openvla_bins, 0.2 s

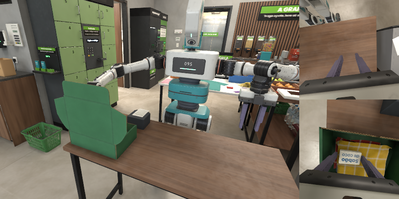R -302 180 933, -3 94 34, 92 16 -37, 98. L 442 121 722, -2 93 36, 92 16 -36, 50. Base. Camera 558, 2 -93 -36

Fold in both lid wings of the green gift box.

128 118 124 128 128 128 195 128 128 128 128 128 128 100 128 128 128
